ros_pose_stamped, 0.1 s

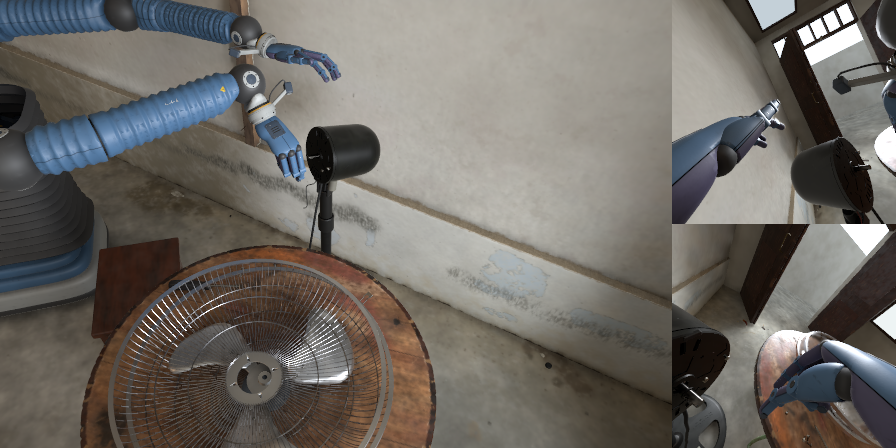R 954 -620 862, 18 -2 -98, 31 -95 7, 12, tips 16 20 145, 15 58 142, 6 36 80, -9 31 71. L 1035 -393 938, 25 -64 -72, -71 39 -59, 0, tips 62 -120 84, 33 -128 136, -18 -139 134, -20 -125 135. Camera 765 -1476 1616, 23 65 -73, 96 -29 5
right_pose: {position: {x: 0.9542, y: -0.6200, z: 0.8615}, orientation: {x: 0.983, y: 0.160, z: 0.088, w: 0.024}}
right_gripper: {position: 0.0124}
right_thumb: {thumb_x: 0.0163, thumb_y: 0.0196, thumb_z: 0.1448}
right_index: {index_x: 0.0153, index_y: 0.0581, index_z: 0.1424}
right_middle: {middle_x: 0.0064, middle_y: 0.0359, middle_z: 0.0798}
right_ring: {ring_x: -0.0087, ring_y: 0.0315, ring_z: 0.0710}
left_pose: {position: {x: 1.0346, y: -0.3931, z: 0.9381}, orientation: {x: 0.410, y: -0.833, z: 0.371, w: 0.031}}
left_gripper: {position: 0.0000}
left_thumb: {thumb_x: 0.0619, thumb_y: -0.1200, thumb_z: 0.0837}
left_index: {index_x: 0.0327, index_y: -0.1276, index_z: 0.1364}
left_middle: {middle_x: -0.0180, middle_y: -0.1388, middle_z: 0.1337}
left_ring: {ring_x: -0.0204, ring_y: -0.1246, ring_z: 0.1355}

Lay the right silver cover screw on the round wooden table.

right_pose: {position: {x: 0.9806, y: -0.6144, z: 0.8578}, orientation: {x: 0.978, y: 0.181, z: 0.094, w: 0.028}}
right_gripper: {position: 0.0082}
right_thumb: {thumb_x: 0.0147, thumb_y: 0.0227, thumb_z: 0.1446}
right_index: {index_x: 0.0149, index_y: 0.0576, index_z: 0.1425}
right_middle: {middle_x: 0.0069, middle_y: 0.0341, middle_z: 0.0800}
right_ring: {ring_x: -0.0087, ring_y: 0.0313, ring_z: 0.0713}
left_pose: {position: {x: 1.0347, y: -0.3932, z: 0.9381}, orientation: {x: 0.410, y: -0.833, z: 0.371, w: 0.031}}
left_gripper: {position: 0.0003}
left_thumb: {thumb_x: 0.0615, thumb_y: -0.1208, thumb_z: 0.0835}
left_index: {index_x: 0.0331, index_y: -0.1275, index_z: 0.1366}
left_middle: {middle_x: -0.0202, middle_y: -0.1360, middle_z: 0.1346}
left_ring: {ring_x: -0.0185, ring_y: -0.1265, ring_z: 0.1347}
